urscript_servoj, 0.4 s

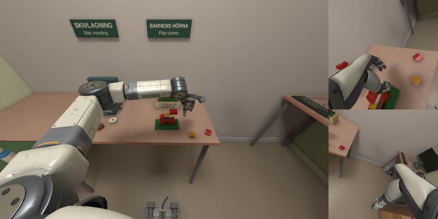R joints 86 90 -46 125 -89 92 -144, 400 -380 324, 0 0 -100, 100 0 0, 96, tips 15 -12 123, 21 106 124, 4 106 125, -13 107 122, -28 104 102. L joints 90 36 -89 96 61 -66 51, 633 103 139, 0 0 -100, -97 25 0, 45, tips 15 -17 124, 24 -76 125, 6 -76 125, -10 -40 66, -21 -39 60. Torso joints 612. Base. Head 23 39. Camera 129 34 555, 71 31 -63, 40 -92 0
servoj([1.4971, 1.5670, -0.8059, 2.1883, -1.5464, 1.6092, -2.5210]) # right
rq_move(0) # right
set_thumb([0.015, -0.012, 0.123]) # right
set_index([0.021, 0.106, 0.124]) # right
set_middle([0.004, 0.106, 0.125]) # right
set_ring([-0.013, 0.107, 0.122]) # right
set_little([-0.028, 0.104, 0.102]) # right
servoj([1.5624, 0.6319, -1.5540, 1.6739, 1.0724, -1.1454, 0.8975]) # left
rq_move(137) # left
set_thumb([0.015, -0.017, 0.124]) # left
set_index([0.024, -0.076, 0.125]) # left
set_middle([0.006, -0.076, 0.125]) # left
set_ring([-0.010, -0.040, 0.066]) # left
set_little([-0.021, -0.039, 0.060]) # left
set_torso([0.612])
set_base([0.000, 0.000, 0.0000])
set_head([0.4074, 0.6824])

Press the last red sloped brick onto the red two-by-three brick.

servoj([1.4964, 1.5682, -0.8064, 2.1893, -1.5465, 1.6076, -2.5208]) # right
servoj([1.5257, 0.5816, -1.5324, 1.5809, 1.2293, -1.0013, 0.5147]) # left
set_thumb([0.015, -0.016, 0.124]) # left
set_little([-0.021, -0.039, 0.059]) # left
set_base([0.000, 0.000, 0.0001])
